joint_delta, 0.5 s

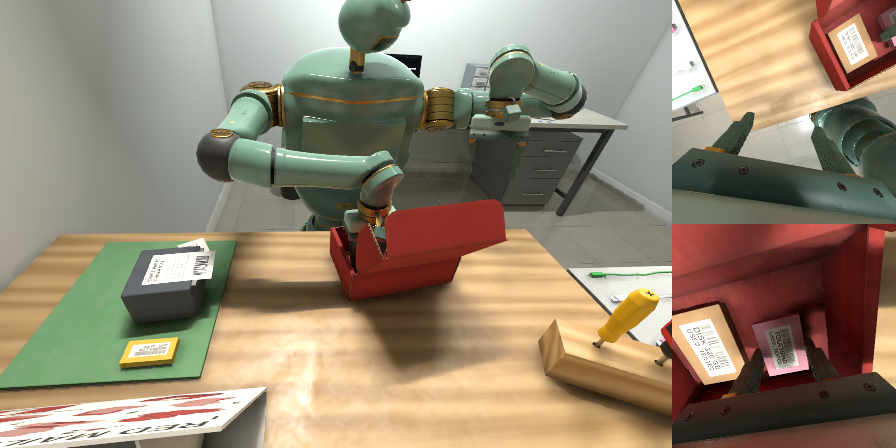R joints 105 13 -94 102 121 -103 111, 459 7 28, -1 1 -100, 18 -98 -1, 54. L joints 139 75 -89 141 154 -127 78, 370 293 201, 21 5 -98, -55 -82 -16, 80. Torso joints 188. Base. Camera 969 -140 498, -80 11 -59, 10 99 5

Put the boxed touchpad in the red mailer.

R485500494499478509496515 B500500500
